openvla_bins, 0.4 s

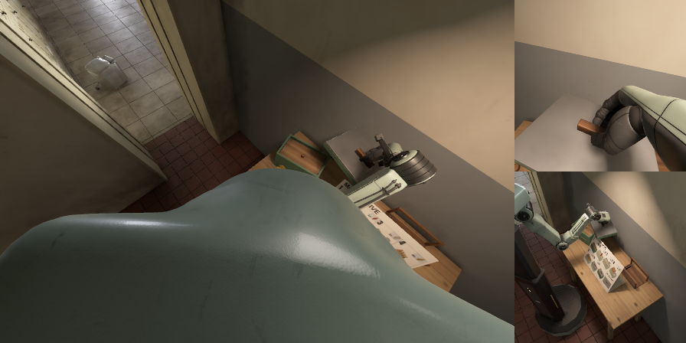R 438 -57 685, -23 9 97, 88 -40 25, 13, tips 19 41 149, 31 73 150, 8 73 150, -13 51 68. Base. Camera 966, 0 -40 -91

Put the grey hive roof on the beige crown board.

83 75 157 128 115 99 1 128 128 128 128 128 128 128 128 128 128 128 128 128 128 128
